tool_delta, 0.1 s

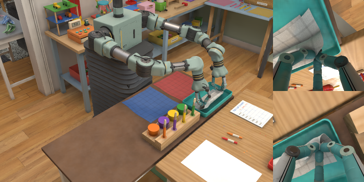R 373 950 1194, 24 94 -25, -93 30 20, 2, tips 0 -6 145, 7 8 143, -8 7 142. L 518 950 1335, 24 94 -25, 69 1 72, 1, tips 0 1 145, 13 -8 143, -7 -6 143. Base. Camera 1009, -1 59 81, 100 1 0

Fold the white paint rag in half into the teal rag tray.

R503496513504502500505t500518489i482486486m516489489 L491501511500496500499t500488493i489507494m511508493 B500500500
